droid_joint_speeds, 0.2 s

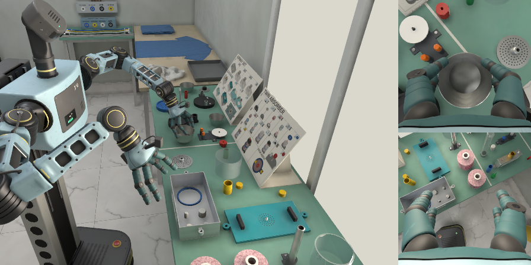R joints 71 72 -52 124 -113 91 -35, 504 -309 299, 57 -10 -82, -17 -99 0, 112, tips 19 -65 131, 19 65 131, -19 65 131, -19 -64 131. L joints 43 83 -64 114 -111 41 -77, 492 332 78, 50 -21 -84, -39 -92 0, 56, tips 19 36 131, 19 -36 131, -19 -58 130, -19 60 129. Torso joints 723. Base. Camera 656 -954 885, -7 84 -54, 99 10 3

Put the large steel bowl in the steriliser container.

[0.00, 0.00, 0.00, 0.00, 0.00, 0.00, 0.00, 0.00, 0.000, 0.000, 0.000, 0.000, 0.000, 0.000, 0.000, 0.000, 0.000, 0.000, 0.000, 0.000, 0.14, 0.10, 0.15, 0.14, 0.23, 0.24, -0.08, 0.51, 0.000, 0.000, 0.000, 0.000, 0.000, 0.000, 0.000, 0.000, 0.000, 0.000, 0.000, 0.000, 0.000, 0.000, 0.000, 0.00]
